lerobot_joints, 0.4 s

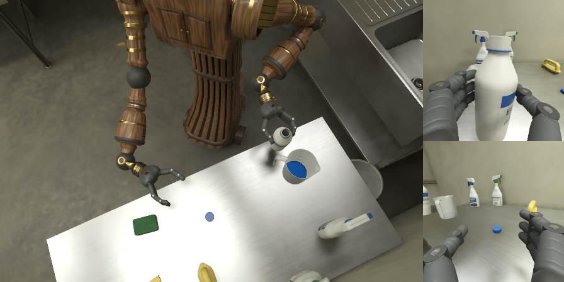R joints 38 -11 36 86 -71 -16, 668 121 1019, 18 98 0, 98 -18 0, 94, tips 0 -57 145, 23 55 147, 0 55 147, -23 55 147. L joints -52 30 138 114 62 1, 336 449 1076, 75 64 -14, 64 -77 -5, 63, tips 0 44 145, 23 -36 146, 0 -36 146, -23 -36 146. Torso joints 885. Camera 820 395 2191, -31 -17 -94, -36 93 -5
{"right_j1.pos": 37.9, "right_j2.pos": -11.3, "right_j3.pos": 35.9, "right_j4.pos": 86.3, "right_j5.pos": -71.1, "right_j6.pos": -16.4, "right_grip.pos": 74, "right_thumb_x.pos": 0.0, "right_thumb_y.pos": -56.7, "right_thumb_z.pos": 145.0, "right_index_x.pos": 23.0, "right_index_y.pos": 54.7, "right_index_z.pos": 147.0, "right_middle_x.pos": 0.0, "right_middle_y.pos": 54.7, "right_middle_z.pos": 147.0, "right_ring_x.pos": -23.0, "right_ring_y.pos": 54.7, "right_ring_z.pos": 146.9, "left_j1.pos": -51.8, "left_j2.pos": 30.2, "left_j3.pos": 138.4, "left_j4.pos": 113.8, "left_j5.pos": 62.1, "left_j6.pos": 0.6, "left_grip.pos": 50, "left_thumb_x.pos": 0.0, "left_thumb_y.pos": 43.8, "left_thumb_z.pos": 144.8, "left_index_x.pos": 23.0, "left_index_y.pos": -36.2, "left_index_z.pos": 146.2, "left_middle_x.pos": 0.0, "left_middle_y.pos": -36.4, "left_middle_z.pos": 146.1, "left_ring_x.pos": -23.0, "left_ring_y.pos": -36.4, "left_ring_z.pos": 146.1, "t1.pos": 884.6}

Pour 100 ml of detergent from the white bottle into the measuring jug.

{"right_j1.pos": 37.9, "right_j2.pos": -11.3, "right_j3.pos": 35.9, "right_j4.pos": 86.3, "right_j5.pos": -71.1, "right_j6.pos": -16.5, "right_grip.pos": 75, "right_thumb_x.pos": 0.0, "right_thumb_y.pos": -56.2, "right_thumb_z.pos": 144.8, "right_index_x.pos": 23.0, "right_index_y.pos": 55.0, "right_index_z.pos": 146.9, "right_middle_x.pos": 0.0, "right_middle_y.pos": 55.0, "right_middle_z.pos": 146.9, "right_ring_x.pos": -23.0, "right_ring_y.pos": 55.0, "right_ring_z.pos": 146.9, "left_j1.pos": -45.5, "left_j2.pos": 26.7, "left_j3.pos": 135.4, "left_j4.pos": 114.1, "left_j5.pos": 36.9, "left_j6.pos": 2.0, "left_grip.pos": 38, "left_thumb_x.pos": 0.0, "left_thumb_y.pos": 16.3, "left_thumb_z.pos": 139.0, "left_index_x.pos": 23.0, "left_index_y.pos": -21.8, "left_index_z.pos": 143.6, "left_middle_x.pos": 0.0, "left_middle_y.pos": -21.6, "left_middle_z.pos": 143.6, "left_ring_x.pos": -23.0, "left_ring_y.pos": -21.6, "left_ring_z.pos": 143.6, "t1.pos": 884.7}
